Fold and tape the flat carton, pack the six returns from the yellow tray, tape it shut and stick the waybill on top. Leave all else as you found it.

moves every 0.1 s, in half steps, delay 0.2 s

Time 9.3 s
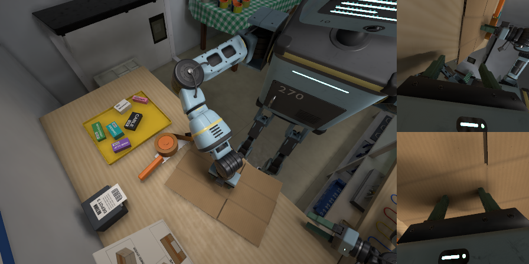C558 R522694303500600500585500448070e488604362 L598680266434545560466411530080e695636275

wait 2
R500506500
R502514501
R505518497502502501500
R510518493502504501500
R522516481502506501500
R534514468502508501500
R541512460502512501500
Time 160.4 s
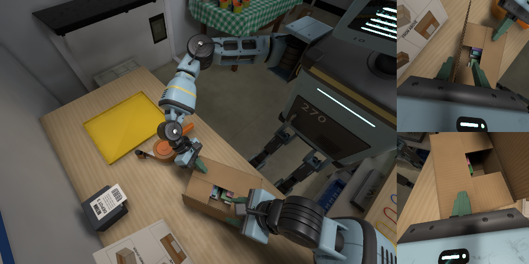C558 R505670306558570459459481411000e499604396 L522645267454587519537500593046e616611226

L497540495500500500491
L500544500
L500540500500500500470
L499522502
L499508502
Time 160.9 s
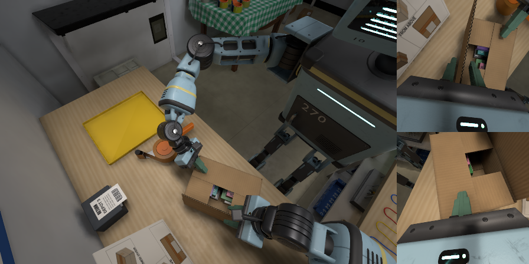C558 R505670306558570459459481411000e499604396 L522656265454587519538500593009e617617226

hold
L499500502498500501500
L504500509485500508500
L507502519469500514500
L510506524458500517500
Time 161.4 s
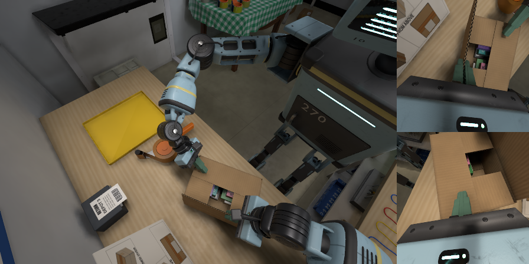C558 R505670306558570459459481411000e499604396 L522656266452587514537506593003e617617226

R503512505 L511508526453502520500
L511512528450502521500
L511514528450502521500
L509516526453502520500e466504526
L507516521460502518533e468504526
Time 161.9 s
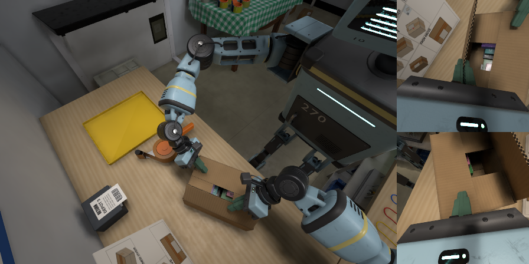C558 R505670306558570459459481411000e499604396 L525658273437574477532551580003e611616230

L505510512476502510500
hold
hold
L500504506502500499500
L503514518514500494500
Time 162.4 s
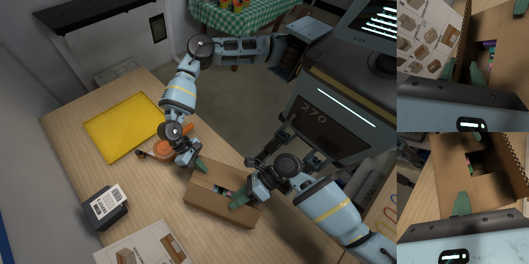C558 R505670306558570459460482410000e499604396 L526660275431563464527569568036e607616233

L510524530531502486510
L512528532545502480500
L512526530555500474517
L512524530560500473500
L511522528560502473500
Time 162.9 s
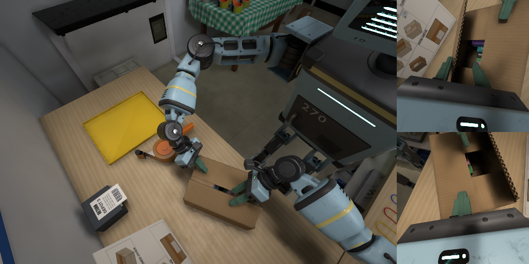C558 R505670306558570459460482410000e499604396 L528664281440578484533542584061e610620231

L509524521552502477500
L506524514540500482500
L504526509524500488500
L504528507
L502526507505500497500e502506501
